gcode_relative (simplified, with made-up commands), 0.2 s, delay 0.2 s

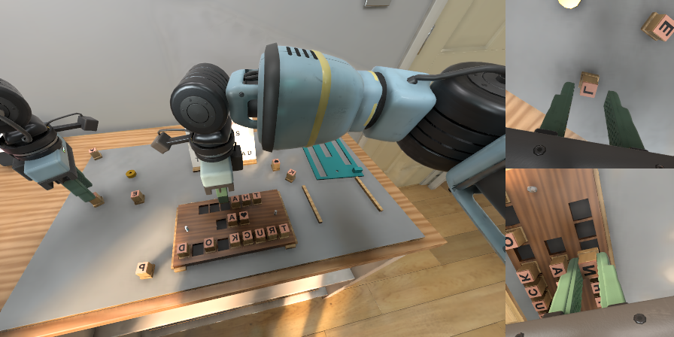R 451 64 900, -1 1 -100, 98 19 0, 17. L 470 380 885, -1 0 -100, -78 -63 1, 34. Base. Head 0 47. Camera 220 0 1223, 68 0 -73, 0 -100 0

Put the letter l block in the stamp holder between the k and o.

T1 G91 G1 X-0.1 Y0.1 Z-6.0 A0.0 B0.0 C0.0 S0.3
T2 G91 G1 X0.1 Y0.2 Z-5.1
